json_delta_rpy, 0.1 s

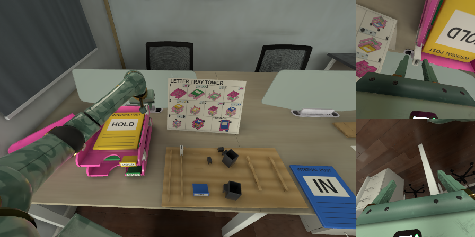R 169 -326 725, 41 0 -91, -2 100 -1, 110. L 619 379 939, 41 16 -90, -37 93 -1, 36. Base. Head 20 44. Camera 134 28 1404, 68 25 -69, 34 -94 0

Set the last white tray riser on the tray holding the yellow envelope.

{"left": {"position": {"x": -4.0, "y": -10.1, "z": 11.5}}}
